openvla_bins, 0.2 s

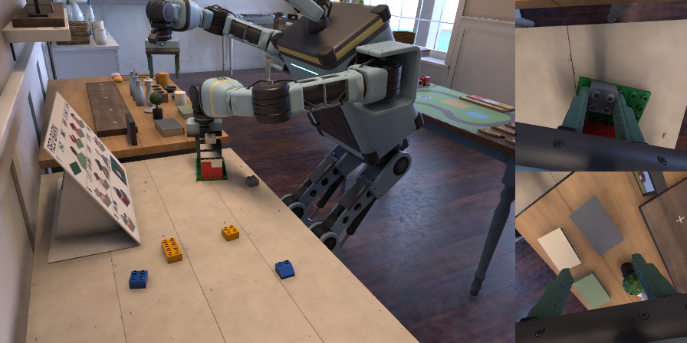R -330 -345 1407, -3 90 43, -99 2 -10, 77. L -175 -56 1325, -3 89 45, 99 -4 14, 30. Base. Camera 561, 3 -90 -44

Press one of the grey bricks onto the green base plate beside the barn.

128 128 128 128 128 128 180 128 128 128 128 128 128 105 128 128 128
